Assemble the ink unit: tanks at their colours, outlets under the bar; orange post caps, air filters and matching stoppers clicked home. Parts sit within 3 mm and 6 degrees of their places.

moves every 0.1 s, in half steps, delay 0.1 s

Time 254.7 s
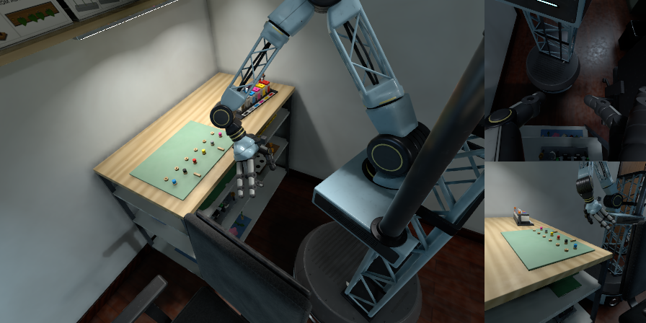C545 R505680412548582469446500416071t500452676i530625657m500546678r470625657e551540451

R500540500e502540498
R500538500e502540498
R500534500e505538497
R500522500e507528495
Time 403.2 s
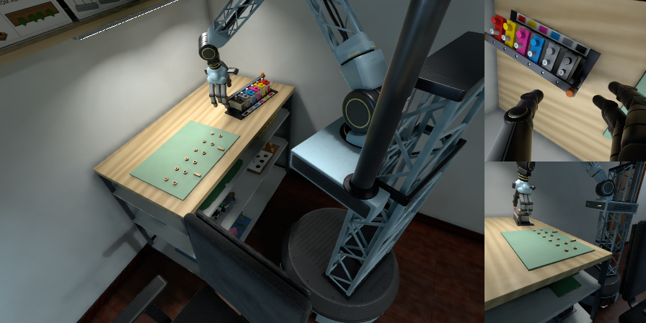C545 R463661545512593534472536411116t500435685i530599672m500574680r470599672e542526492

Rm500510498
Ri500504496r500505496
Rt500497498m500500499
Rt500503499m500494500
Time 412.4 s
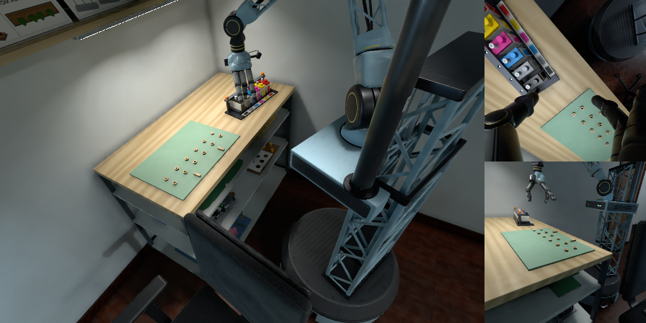C545 R485647522500600500521500402103t500436676i530624657m500562678r470625657e579517495

Rt500487500m500512500
Rt500488500m500512500
Rt500489500m500511500
Rt500488500m500511500
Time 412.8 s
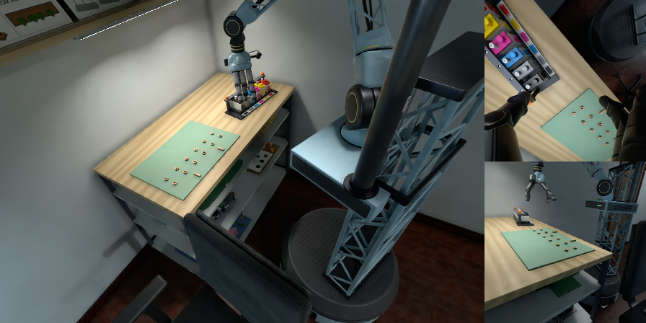C545 R485647522500600500521500402132t500422676i530624657m500577678r470625657e579516494

Rt500487500m500511500
Rt500492500m500508500
Rt500495500
hold
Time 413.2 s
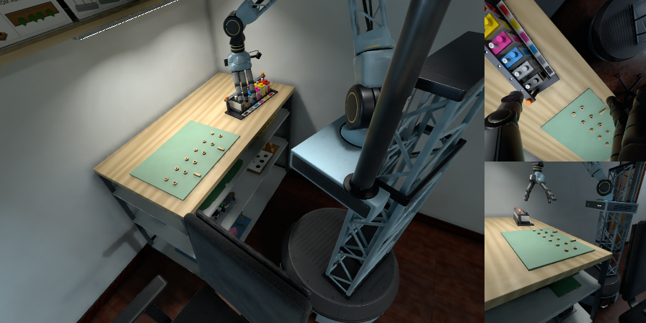C545 R485647522500600500521500402152t500409676i530624657m500590678r470625657e579516494

hold
hold
hold
hold
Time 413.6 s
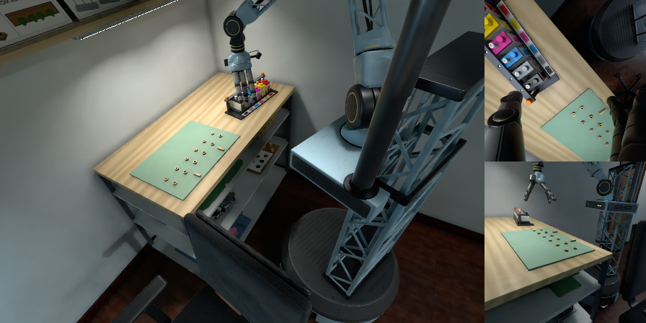C545 R485647522500600500521500402152t500407676i530624657m500591678r470625657e579516494

hold
hold
hold
hold
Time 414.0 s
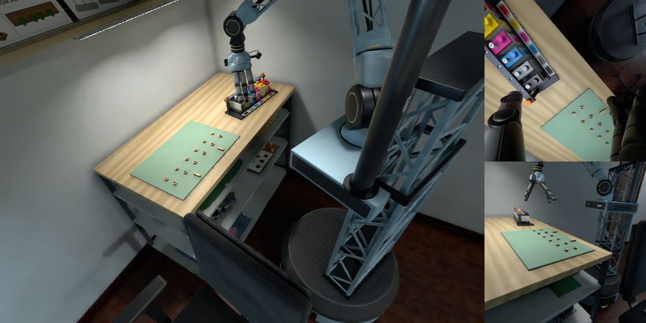C545 R485647522500600500521500402152t500407676i530624657m500591678r470625657e579516494

done
